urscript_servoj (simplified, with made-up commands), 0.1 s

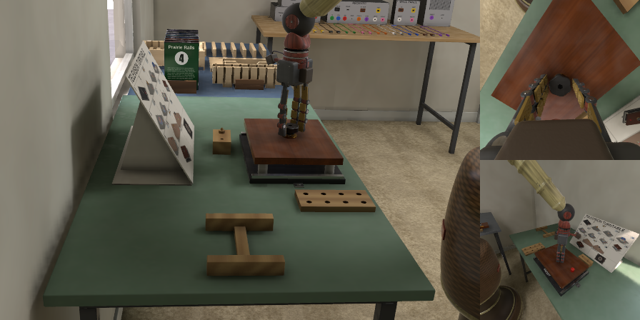R joints 14 20 29 86 0 45 -167, 612 -144 98, 0 0 -100, 44 90 -1, 54. Torso joints 184. Base. Camera 381 1252 577, 23 -89 -38, -96 -27 4
servoj([0.2427, 0.3509, 0.5036, 1.4992, -0.0063, 0.7860, -2.9196])
rq_move(150)
set_torso([0.184])
set_base([0.000, 0.000, 0.0000])

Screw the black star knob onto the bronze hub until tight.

servoj([0.2431, 0.3678, 0.4723, 1.5198, -0.0066, 0.7806, -2.9200])
rq_move(183)
set_base([0.000, 0.000, -0.0001])
